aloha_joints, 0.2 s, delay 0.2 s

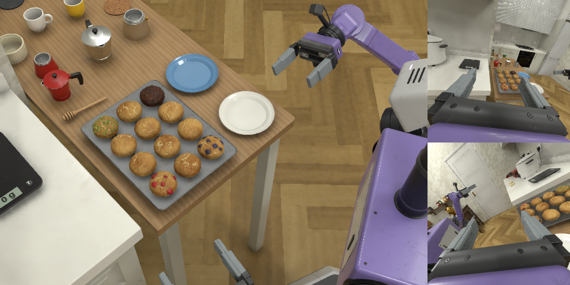R joints 145 124 66 135 125 75 -46, 347 -267 246, 39 91 -10, 85 -40 -34, 94. L joints 162 118 69 142 92 64 -15, 384 276 330, 79 -61 -7, -61 -79 0, 94. Torso joints 626. Base. Camera 236 565 1126, 20 -54 -81, -94 -34 -1
[2.822, 2.063, 1.209, 2.470, 1.598, 1.115, -0.261, 1.00, 2.526, 2.172, 1.157, 2.354, 2.175, 1.317, -0.796, 1.00, 0.626, 0.000, 0.000, 0.000]

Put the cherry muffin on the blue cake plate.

[2.822, 2.063, 1.208, 2.470, 1.598, 1.115, -0.262, 1.00, 2.522, 1.959, 1.047, 2.327, 2.117, 1.062, -0.662, 0.97, 0.626, 0.000, 0.000, 0.000]
